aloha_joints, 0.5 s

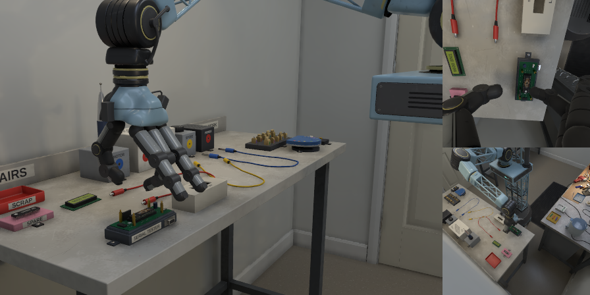R joints -7 68 66 102 108 -64 95, 503 517 79, 2 0 -100, -100 -8 -2, 50, tips 0 -38 160, 30 122 159, 0 36 162, -30 125 157. Torso joints 555. Base. Camera -67 1050 306, 57 -80 -21, -82 -58 1
[-0.123, 1.183, 1.158, 1.776, 1.880, -1.120, 1.667, 0.33, 0.000, -0.038, 0.160, 0.030, 0.122, 0.159, 0.000, 0.036, 0.162, -0.030, 0.125, 0.157, 0.555, 0.000, 0.000, 0.000]

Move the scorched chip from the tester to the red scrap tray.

[-0.151, 1.190, 1.139, 1.814, 1.861, -1.092, 1.728, 0.33, 0.000, -0.038, 0.160, 0.030, 0.126, 0.156, 0.000, 0.036, 0.163, -0.030, 0.125, 0.157, 0.555, 0.000, 0.000, 0.000]
